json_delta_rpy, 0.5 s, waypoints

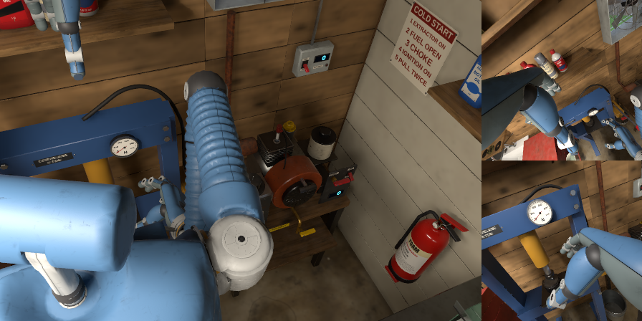R 504 -160 296, 48 63 -61, 85 -51 14, 138, tips 26 -7 198, 42 157 200, 11 157 200, -19 64 107. L 500 -96 938, 0 0 -100, -100 0 0, 154, tips 26 17 196, 37 -167 199, 7 -168 200, -22 -168 194. Camera -305 -114 1438, 59 -29 -76, -38 -92 6

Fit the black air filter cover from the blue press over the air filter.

{"right": {"position": {"x": 66.6, "y": 54.6, "z": -136.5}, "rotation": {"roll": -8.7, "pitch": 11.8, "yaw": -23.1}, "thumb": {"thumb_x": 0.1, "thumb_y": -0.6, "thumb_z": -0.7}, "middle": {"middle_x": 0.0, "middle_y": 0.1, "middle_z": 0.0}, "ring": {"ring_x": 0.0, "ring_y": 0.0, "ring_z": 0.1}}, "left": {"position": {"x": 0.1, "y": 0.8, "z": -0.3}, "rotation": {"roll": -0.2, "pitch": -0.1, "yaw": 0.0}}}
